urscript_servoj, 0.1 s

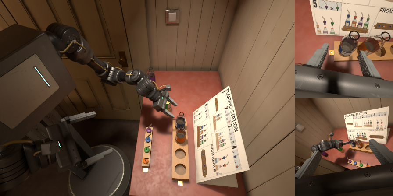R joints 76 30 -51 139 -65 -24 -42, 444 7 515, 37 84 -40, 81 -50 -31, 110. L joints -2 24 7 118 -39 -69 -123, 512 394 174, 68 16 -71, 21 -98 -2, 68. Torso joints 918. Base. Camera 709 -110 944, -37 52 -77, 87 49 -8
servoj([1.3188, 0.5285, -0.8968, 2.4206, -1.1270, -0.4146, -0.7341]) # right
rq_move(0) # right
servoj([-0.0300, 0.4207, 0.1260, 2.0527, -0.6819, -1.2053, -2.1433]) # left
rq_move(97) # left
set_torso([0.918])
set_base([0.000, 0.000, 0.0000])

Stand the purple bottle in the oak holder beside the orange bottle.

servoj([1.3246, 0.5265, -0.8974, 2.4201, -1.1294, -0.4134, -0.7286]) # right
servoj([0.0535, 0.4012, 0.3033, 2.0797, -1.2489, -1.2165, -1.7910]) # left
rq_move(88) # left
set_torso([0.917])
set_base([0.000, 0.000, 0.0003])
